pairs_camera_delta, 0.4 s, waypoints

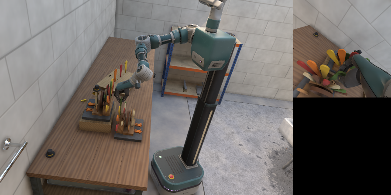R -149 15 1308, -16 81 56, -98 -19 -1, 1, tips 15 37 124, 23 53 125, 6 54 125, -10 43 56, -22 41 51. Base. Camera 960, 13 -83 -54

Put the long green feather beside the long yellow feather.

position x=-2 y=+11 z=+7 grip=-1 thumb thumb_x=+3 thumb_y=+19 thumb_z=-7 index index_x=-2 index_y=-10 index_z=-4 middle middle_x=-1 middle_y=-8 middle_z=-4 ring ring_x=+0 ring_y=-1 ring_z=+0 little little_x=+0 little_y=+0 little_z=+0 | base forward=+0 left=+0 turn_left=+0.0
